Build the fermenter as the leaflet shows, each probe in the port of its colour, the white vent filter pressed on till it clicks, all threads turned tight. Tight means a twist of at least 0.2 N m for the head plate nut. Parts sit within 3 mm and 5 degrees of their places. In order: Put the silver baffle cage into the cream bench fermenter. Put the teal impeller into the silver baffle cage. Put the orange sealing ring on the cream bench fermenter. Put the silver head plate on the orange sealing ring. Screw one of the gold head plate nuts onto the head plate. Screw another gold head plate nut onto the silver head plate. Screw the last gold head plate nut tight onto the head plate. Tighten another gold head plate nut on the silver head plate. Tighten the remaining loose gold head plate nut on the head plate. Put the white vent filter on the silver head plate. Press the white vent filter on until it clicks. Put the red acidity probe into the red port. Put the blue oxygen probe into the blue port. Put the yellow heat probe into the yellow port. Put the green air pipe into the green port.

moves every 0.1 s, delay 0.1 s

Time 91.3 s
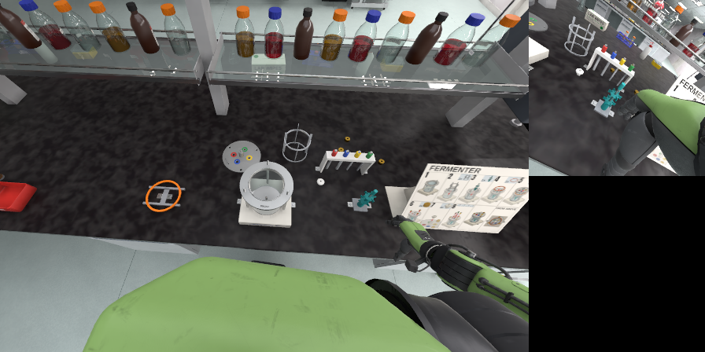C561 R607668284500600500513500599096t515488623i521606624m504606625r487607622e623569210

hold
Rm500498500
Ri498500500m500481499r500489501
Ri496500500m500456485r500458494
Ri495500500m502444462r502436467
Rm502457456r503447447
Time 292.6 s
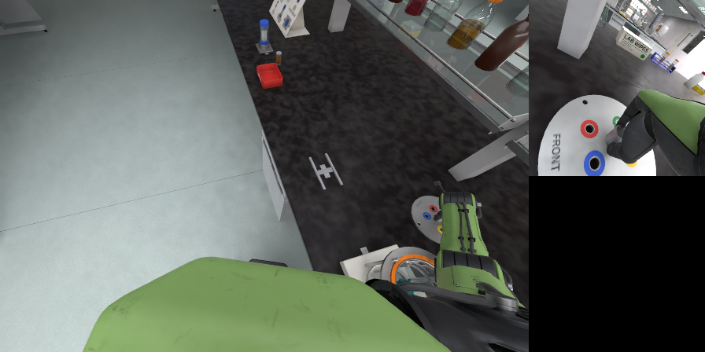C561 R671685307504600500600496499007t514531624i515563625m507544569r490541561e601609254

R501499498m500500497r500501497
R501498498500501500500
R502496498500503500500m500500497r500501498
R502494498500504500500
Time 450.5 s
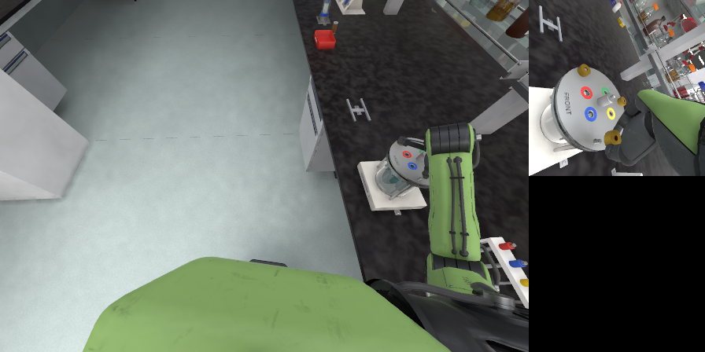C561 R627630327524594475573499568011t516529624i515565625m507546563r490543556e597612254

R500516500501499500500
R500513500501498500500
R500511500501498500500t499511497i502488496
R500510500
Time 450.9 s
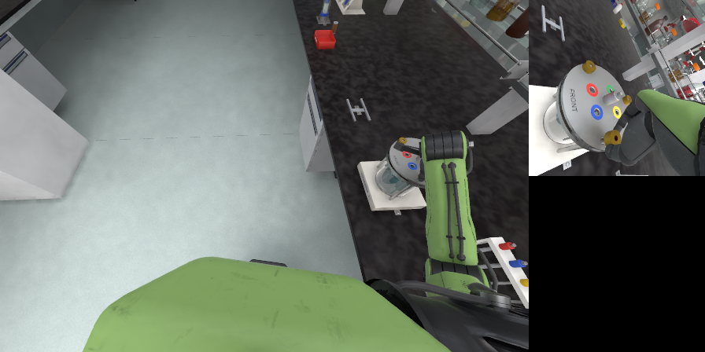C561 R628636327524594477572499569011t516529624i515565625m507546563r490543556e596614251

R500507500500500501500
R500504500500502502500
R501502500502507503500
R501501500504512504500
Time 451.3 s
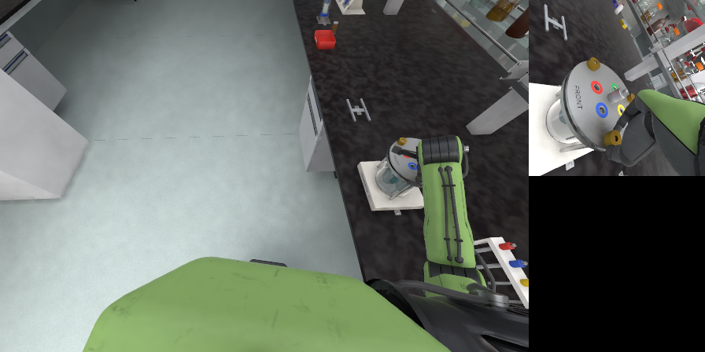C561 R628639327523595477573499569012t515528624i516564625m507546563r490543556e596615250

R502501499505515505500
R502501499506517505500
R502500499507517504500t503512497i501489497
R502500498508518504500
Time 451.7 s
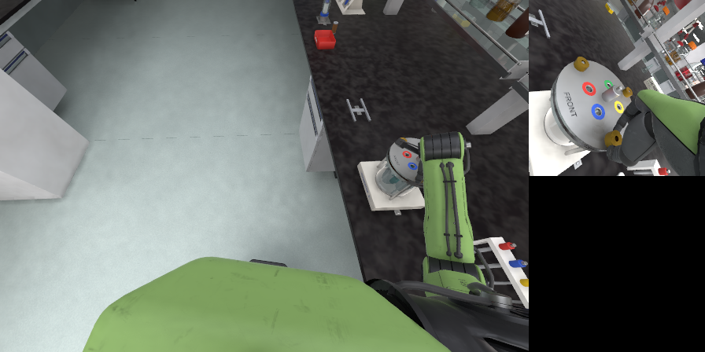C561 R628639327513597481584500554012t513528624i516564625m507546563r490543556e596614252

R502500498508518504500
R502501498508518503500
R501501499508517503500
R501501498508516502500
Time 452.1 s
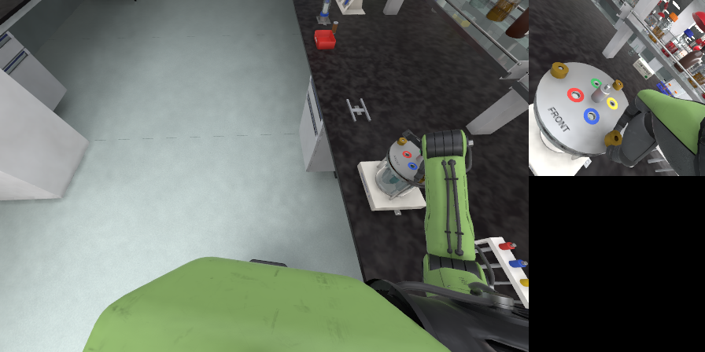C561 R628639327504599490595500531012t514528624i515564625m507546563r490543556e596613253

R501501498507513502500
R501501499505510501500
R501500499503505500500
R501500500501502500500
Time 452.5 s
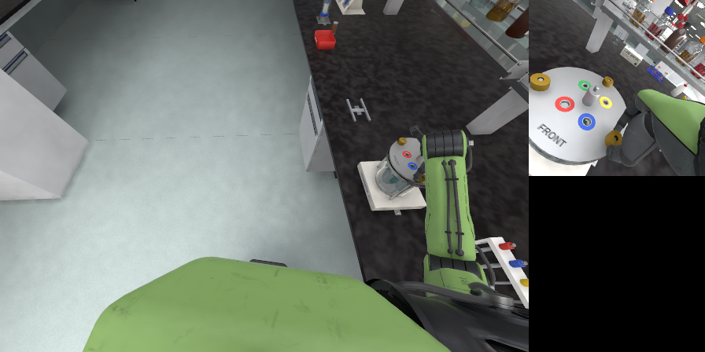C561 R628639327500600499599500512012t514528624i515564625m507546563r490543556e596613253

R501501500
hold
Rt502510498i501493498
Rt501503499i500497499
R500501500500499500500t500499500i500501500
R500501500500498499500t500498500i500502500
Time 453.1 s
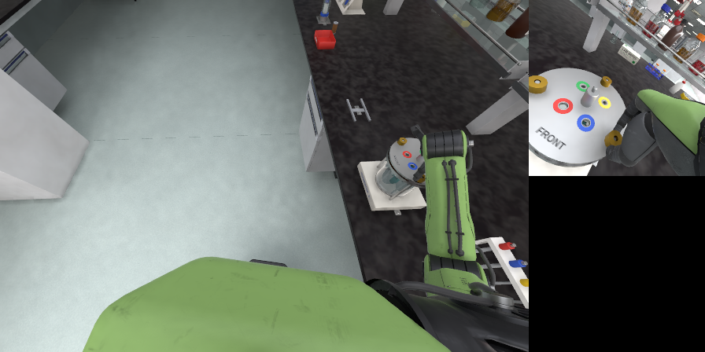C561 R628639327500600500599500511012t514527624i515564625m507546563r490543556e596613253

R500500500501497498500t500497500i500503500
R499499499501492496500t500496500i500504500
R499498499501486493500t501488500i500512501m500499505r500498504
R498497499502483491500t501490500m500498507r500499505
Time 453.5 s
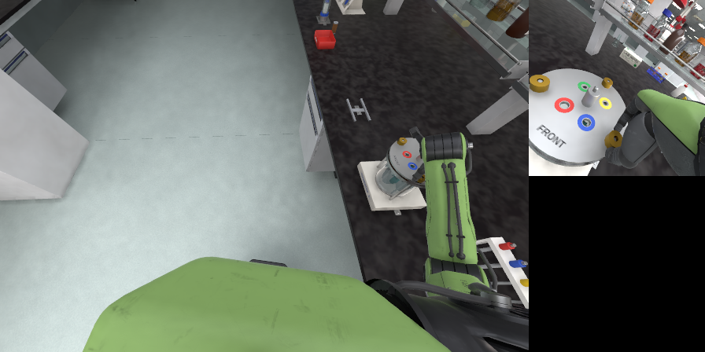C561 R628639327503600501599497516017t514524624i515567625m507546563r490543556e597614251

R499497499503484491500i500509500m500498507r500499506
R506499502m500499507r500499506
R513500505501499498500r500499505
R513500510500501500500r500499504
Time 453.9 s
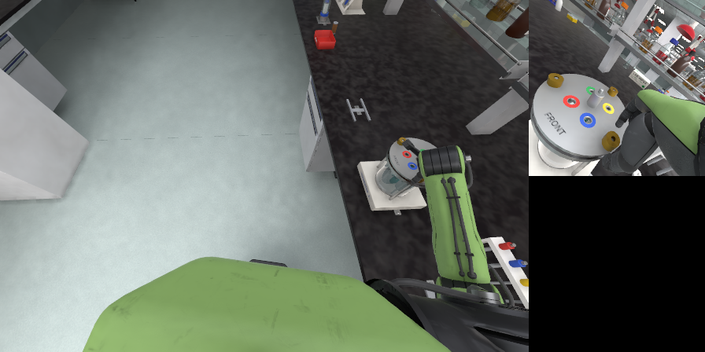C561 R629638327513599505592486536031t515514624i515579625m507543571r490542562e599613243

R508500512500499500500
R507500512500498500500t502505500m500500501
R508500509t502509500
R511501505500501500500t502513500
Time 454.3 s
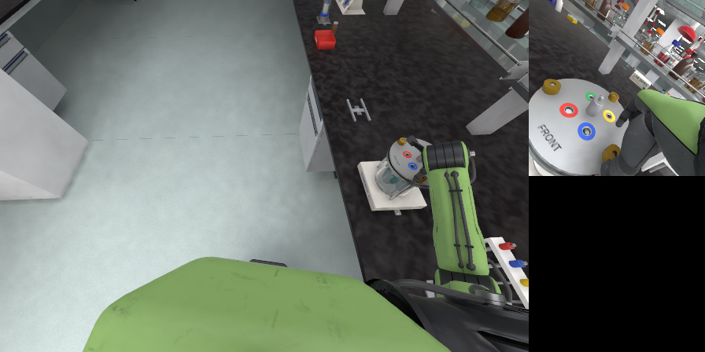C561 R633638331513599505592486536041t514505624i515579625m507543574r490541566e600613247

R513501501500503500500t501516500
R514501496500505500500t498518500
R513501490500506500500t494518499
R508501486500506500500t492513499
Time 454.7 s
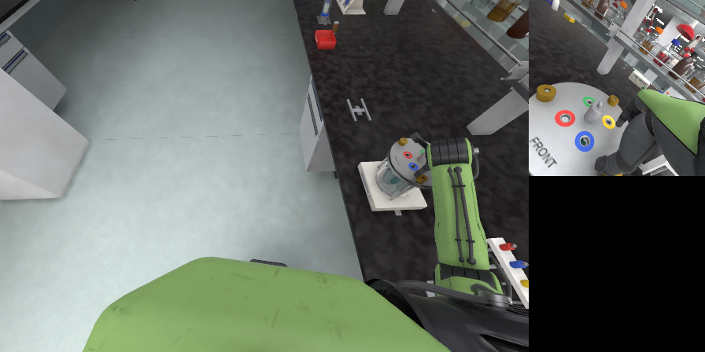C561 R637638331513599505593486533034t523512624i515579625m507543574r490541566e600612248

R503501484499505500500t489507499
R497501486499503500500t490499500
R493500490t493494501
R490500496500499500500t496491501
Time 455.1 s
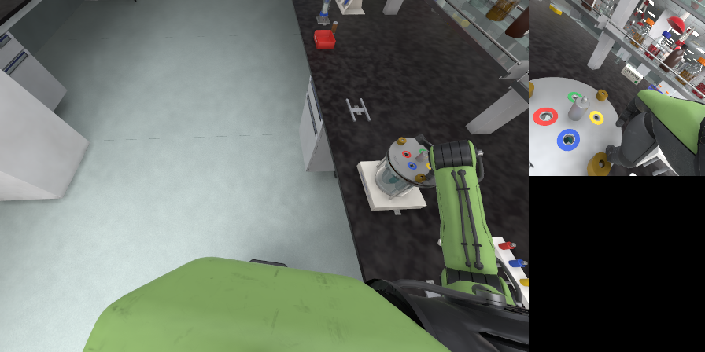C561 R638638327513599504596486526019t514527623i515579625m507543574r490541566e601611246

R490500500500497500500t499490501
R490500505500495500500t502491501
R491500509500493500500t504490501
R493500513501493500500t507493501
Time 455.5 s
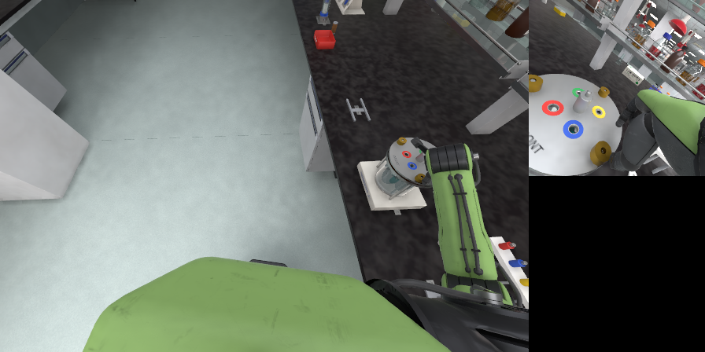C561 R634638326513599504595486529028t507518624i515579625m507543574r490541566e600612244

R497499514501495500500t509496501
R502499513500497500500t512500501
R507500511t512505501
R510501506500501500500t509510500
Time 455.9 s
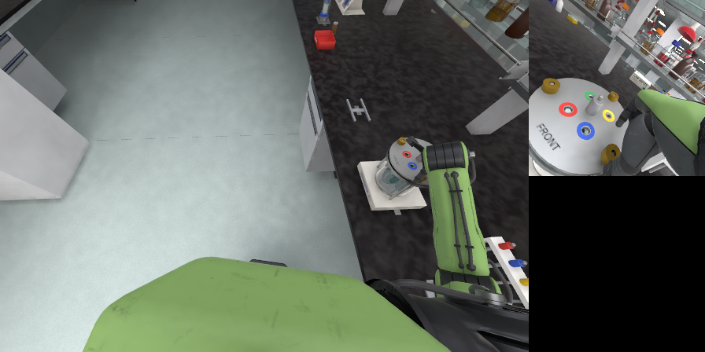C561 R633638330513599505592486536041t509505624i515579625m507543574r490541566e599613247

R512500501501504500500t505514500
R513499496501505500500t500515499
R512500491500506500500t497515499
R508501487499506500500t495511499
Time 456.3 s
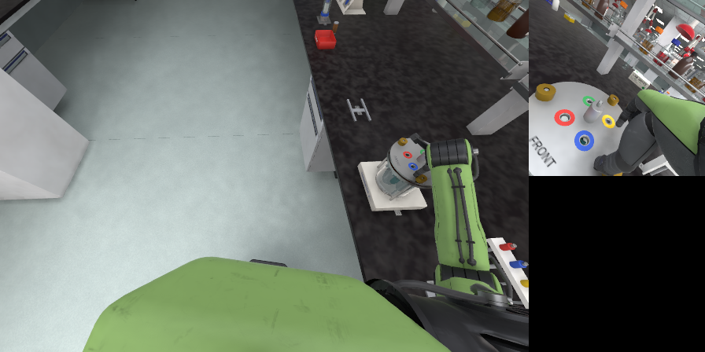C561 R637638331513599506593486533035t525511624i515579625m507543574r490541566e600612248

R504501485499506500500
R499501485t491500501
R494501489t488494501
R490501494500499500500t487489501
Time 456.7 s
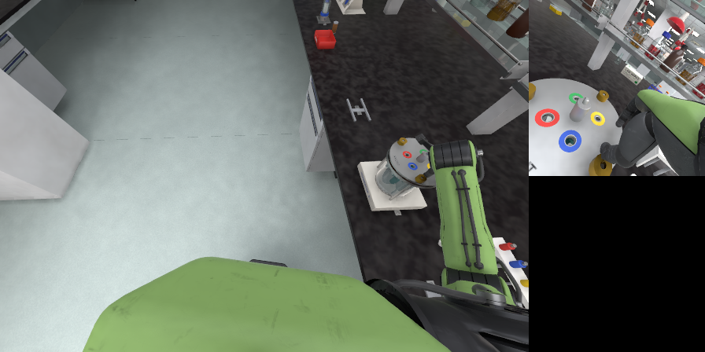C561 R638638327513599504596486526019t524528622i515579625m507543574r490541566e601611246

R488502499500497500500t489485501
R489502504500494500500t494483502
R490501509500493500500t500484502
R493499512500494500500t504490501
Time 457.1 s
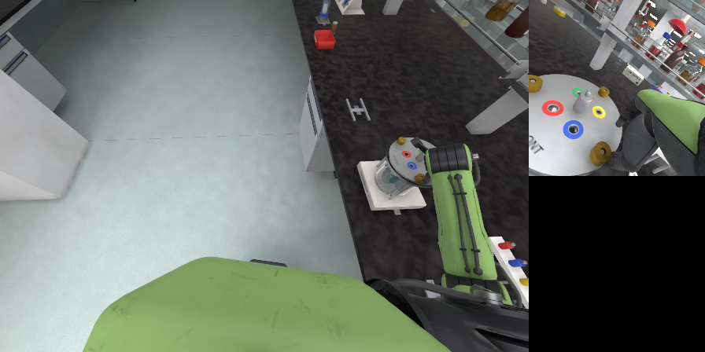C561 R634639327513599505595486529029t507517623i515579625m507543574r490541566e600612244

R497499513500495500500t507495501
R502500512500496500500t508500501
R506501509t508505501
R506500505500500500500t508509501
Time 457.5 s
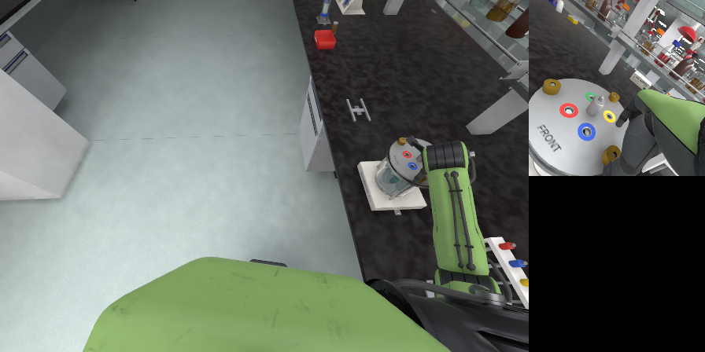C561 R633638331513599505592486537044t509503624i515579625m507543574r490541566e599613247

Rt506513500
Rt503515500
Rt500516499
Rt498515499
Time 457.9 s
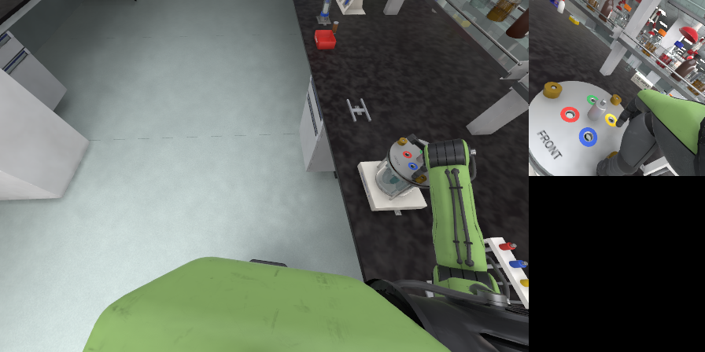C561 R634639332513599506592486537040t519506624i515579625m507543574r490541566e599613248

R502500499t496513499
Rt495510499
Rt493508499
R505501498500501500500t492504500
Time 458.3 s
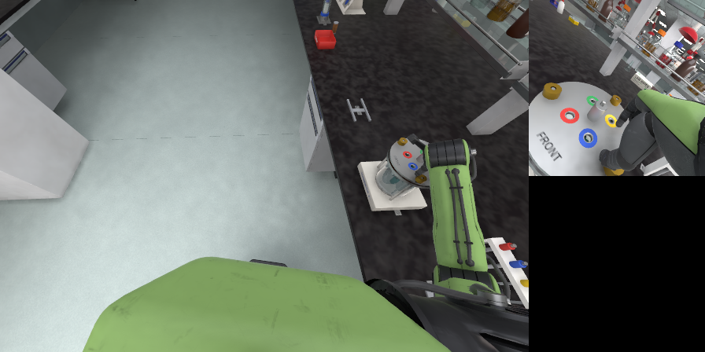C561 R634638332513599506592486537028t521519624i515579625m507543574r490541566e599612248

R509501497500503500500t491502500
R511501494499504500500t489500500
R510501490499505500500t488498500
R507502486499506500500t488495500
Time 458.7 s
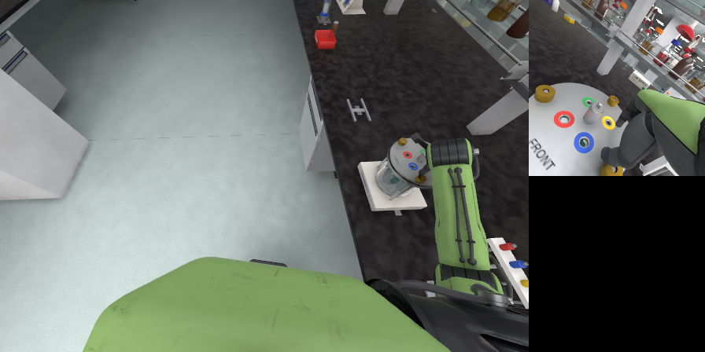C561 R637638332513599506593486533023t520523624i515579625m507543574r490541566e600612248

R502502484500506500500t490491500
R497502486500504500500t494488500
R494501489t498486500
R491500495499499500500t502489501
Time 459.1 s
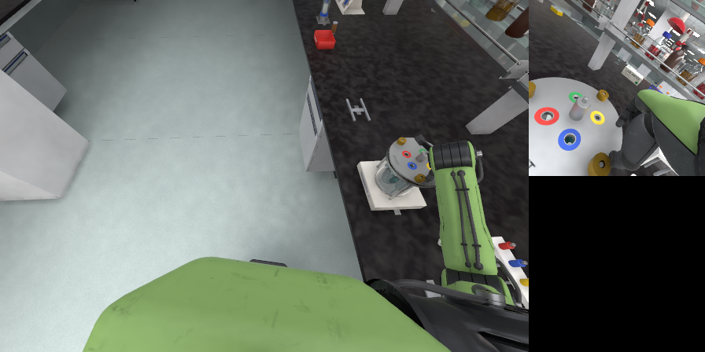C561 R638639327513599505595486526025t507521623i515579625m507543574r490541566e601611246

R491500499499497500500t504493501
R490500504500495500500t506500501
R491500507500494500500t507503501
R494500510500494500500t508504500
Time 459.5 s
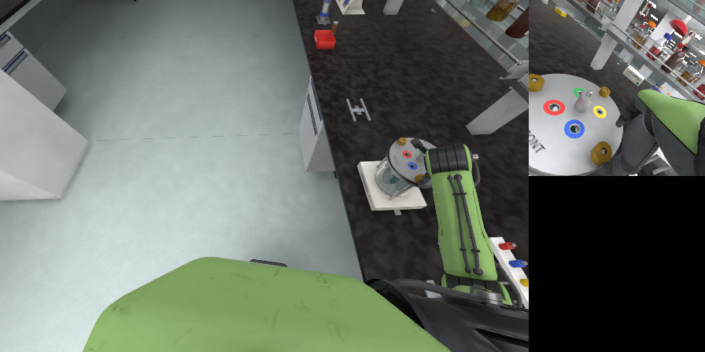C561 R635639326513599504594486530037t509510624i515579625m507543574r490541566e601612244

R498500513500495500500t508505500
R502500513t509507500
R506500512501499500500t509510500
R510500507t507513500
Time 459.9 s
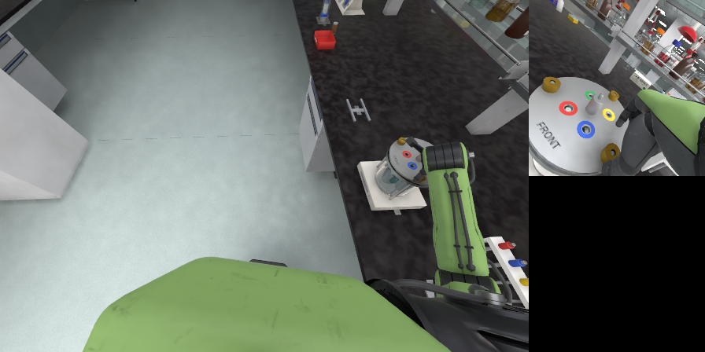C561 R633639331513599505592486537041t513505624i515579625m507543574r490541566e599613247

R513500503501503500500t509518500
R515500499501505500500t510522500
R516500496501506500500t509526499
R515500493501507499500t509530499
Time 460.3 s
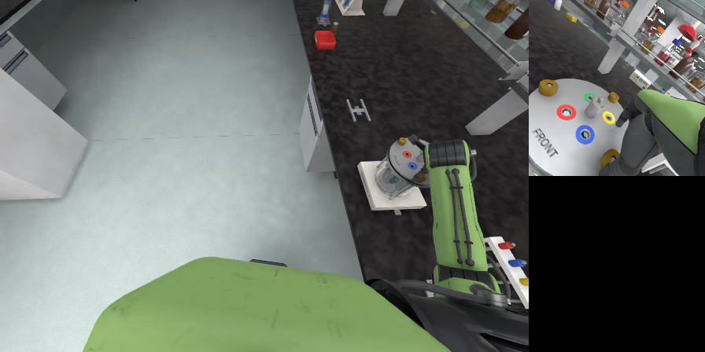C561 R636639331513599505593487534048t514499624i515579625m507543574r490541566e600612249

R512501489500507499500t504533498
R507501486499505500500t496531497
R500501485499503500500t492516498
R493500490500500499500t492502500
